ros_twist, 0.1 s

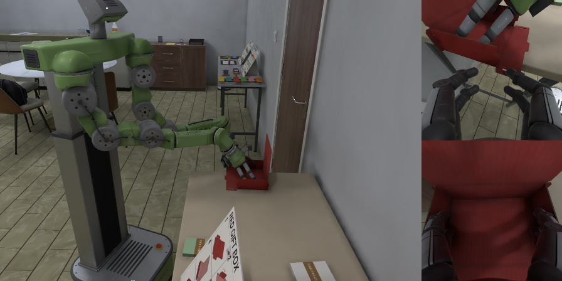R 624 223 22, 62 20 -76, 31 -95 0, 126, tips 18 -81 142, 18 81 143, -18 83 142, -18 -82 142. L 512 320 0, 52 -64 -57, -77 -63 0, 48, tips 18 32 147, 18 -32 147, -18 -31 147, -18 32 146. Base. Camera 892 -1010 773, -33 85 -42, 93 37 1

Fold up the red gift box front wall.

right_twist: {linear: {x: 0.000, y: 0.000, z: 0.000}, angular: {x: 0.00, y: 0.00, z: 0.00}}
right_gripper: {position: 0.126}
right_thumb: {thumb_x: 0.000, thumb_y: 0.000, thumb_z: 0.000}
right_index: {index_x: 0.000, index_y: 0.000, index_z: 0.000}
right_middle: {middle_x: 0.000, middle_y: 0.000, middle_z: 0.000}
right_ring: {ring_x: 0.000, ring_y: 0.000, ring_z: 0.000}
left_twist: {linear: {x: 0.025, y: -0.083, z: -0.001}, angular: {x: 0.00, y: 0.00, z: 0.00}}
left_gripper: {position: 0.048}
left_thumb: {thumb_x: 0.000, thumb_y: 0.000, thumb_z: 0.000}
left_index: {index_x: 0.000, index_y: 0.000, index_z: 0.000}
left_middle: {middle_x: 0.000, middle_y: 0.000, middle_z: 0.000}
left_ring: {ring_x: 0.000, ring_y: 0.000, ring_z: 0.000}
cmd_vel: {linear: {x: 0.000, y: 0.000}, angular: {z: 0.00}}
